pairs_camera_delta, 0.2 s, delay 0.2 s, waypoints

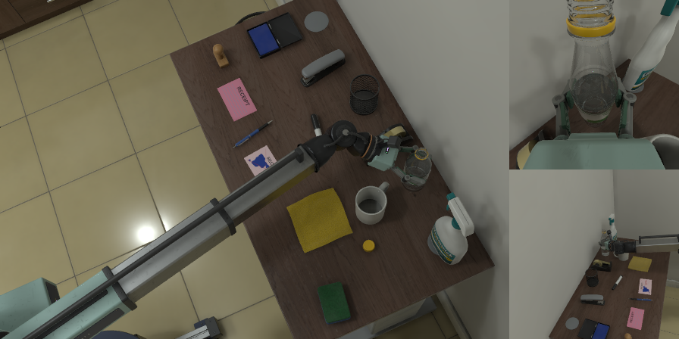R 426 -1 1609, 93 37 10, -32 89 -32, 58. Camera 1668, -13 -37 -92

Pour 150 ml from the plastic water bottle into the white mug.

position x=-18 y=-9 z=-62 grip=-10
